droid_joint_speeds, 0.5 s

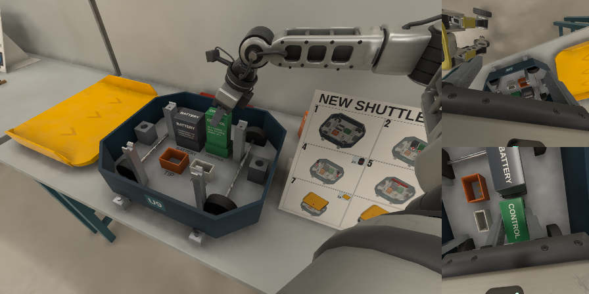R joints 96 66 -101 106 -91 60 5, 490 -272 154, 33 23 -91, 57 -82 -1, 34. L joints 124 37 -85 96 -59 110 156, 380 150 405, 0 0 -100, 100 0 0, 110. Torso joints 459. Base. Head -32 45. Camera 109 -43 485, 60 -37 -71, -53 -85 0

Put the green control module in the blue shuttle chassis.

[-0.12, -0.01, -0.04, -0.01, -0.09, -0.13, 0.02, 0.84, 0.00, 0.00, 0.00, 0.00, 0.00, 0.00, 0.00, 0.00, 0.000, 0.000, 0.000, 0.000, 0.00, 0.00]
